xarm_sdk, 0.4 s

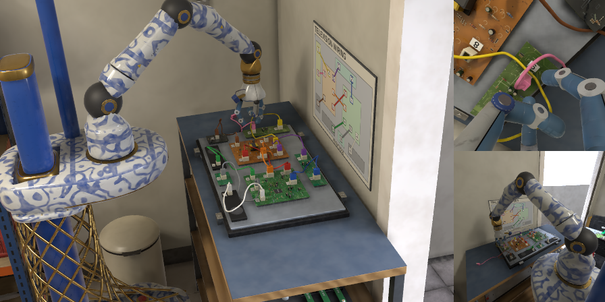R 545 161 69, -4 -8 -100, -16 98 -8, 36, tips 0 28 102, 22 12 146, -21 12 146. Base. Camera 107 -1742 1053, 15 86 -49, 98 -21 -6
arm.set_servo_cartesian([544.7, 160.9, 68.7, -175.6, -2.7, -171.0])
arm.set_gripper_position(215)
arm.move_thumb(0.0, 28.4, 101.9)
arm.move_index(21.8, 12.3, 146.3)
arm.move_middle(-21.5, 11.8, 146.5)
base.move(0.0, 0.0, 0.0)

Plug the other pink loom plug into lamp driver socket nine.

arm.set_servo_cartesian([556.3, 157.8, 109.2, -175.5, -1.0, -186.9])
arm.set_gripper_position(217)
arm.move_thumb(0.0, 28.2, 102.2)
arm.move_index(21.9, 12.0, 146.8)
arm.move_middle(-21.9, 11.7, 146.7)
base.move(0.1, 0.0, 0.0)
